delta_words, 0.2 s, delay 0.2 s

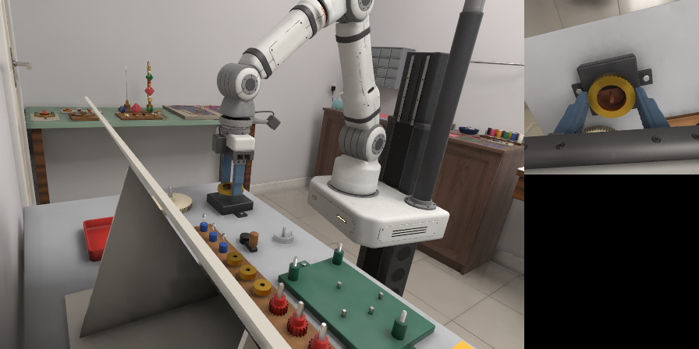R -44 268 704, 0 100 1, 45 1 -90, 57. Camera 323, 3 32 95, 100 -10 0

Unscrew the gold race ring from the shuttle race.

R right 0 tipaway 0 open 15
